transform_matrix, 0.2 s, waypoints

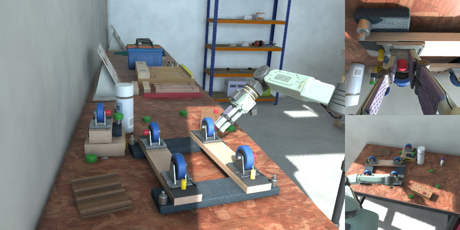R 737 -65 100, 70 13 -70, -18 98 0, 21. Base. Camera 1087 1064 513, -14 -94 -31, -99 14 3
matrix: -0.691 -0.182 0.700 0.737 -0.127 0.983 0.130 -0.065 -0.712 0.001 -0.702 0.100; gripper: 0.021
base: 0.000 0.000 0.000

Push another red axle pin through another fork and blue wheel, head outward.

matrix: -0.691 -0.183 0.700 0.737 -0.128 0.983 0.131 -0.065 -0.712 0.001 -0.702 0.100; gripper: 0.029
